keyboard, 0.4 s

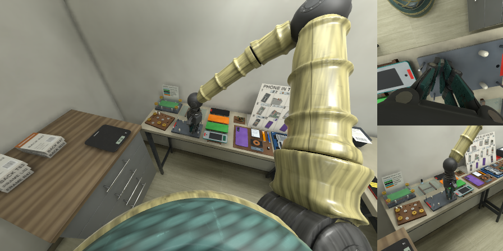R 34 623 564, -1 100 0, -70 0 72, 10. Base. Head -19 46. Camera 665, 0 72 70, 100 0 0

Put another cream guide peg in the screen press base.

> f6 x10
